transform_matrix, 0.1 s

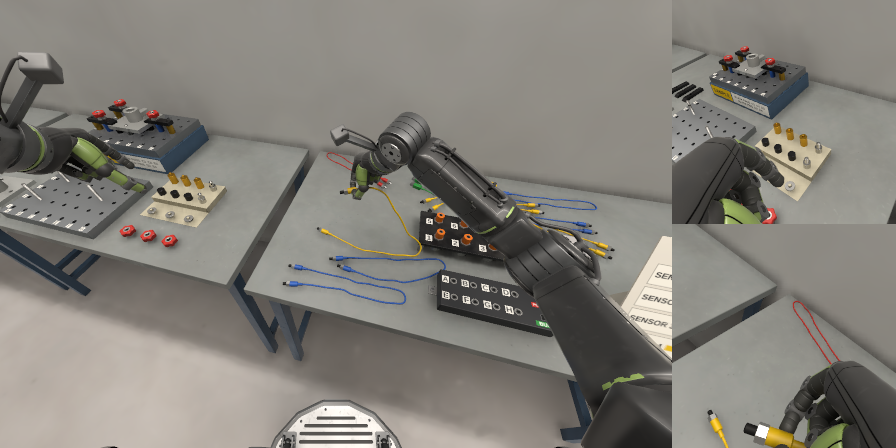R 569 -41 207, -9 25 -96, 100 4 -8, 2, tips 18 34 106, 19 57 108, 7 45 63, -10 43 56, -21 42 51. L 471 364 336, 30 -36 -88, -76 -64 1, 48, tips 15 -4 124, 15 -90 125, 7 -44 75, -10 -40 66, -21 -39 59. Base. Head 0 48. Camera 102 2 618, 67 0 -75, 0 -100 0
right matrix: -0.014 0.996 -0.090 0.569 0.966 0.036 0.254 -0.041 0.257 -0.083 -0.963 0.207; gripper: 0.002; thumb: 0.018 0.034 0.106; index: 0.019 0.057 0.108; middle: 0.007 0.045 0.063; ring: -0.010 0.043 0.056; little: -0.021 0.042 0.051
left matrix: 0.571 -0.765 0.297 0.471 -0.675 -0.644 -0.360 0.364 0.467 0.005 -0.884 0.336; gripper: 0.048; thumb: 0.015 -0.004 0.124; index: 0.015 -0.090 0.125; middle: 0.007 -0.044 0.075; ring: -0.010 -0.040 0.066; little: -0.021 -0.039 0.059
base: 0.000 0.000 0.000
head: 0.000 0.839

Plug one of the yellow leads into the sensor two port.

right matrix: -0.168 0.979 -0.118 0.568 0.961 0.190 0.200 -0.070 0.218 -0.080 -0.973 0.223; gripper: 0.000; thumb: 0.020 0.048 0.098; index: 0.021 0.043 0.099; little: -0.022 0.041 0.051
left matrix: 0.572 -0.765 0.297 0.471 -0.675 -0.644 -0.359 0.364 0.466 0.004 -0.885 0.336; little: -0.021 -0.040 0.060
head: -0.001 0.837
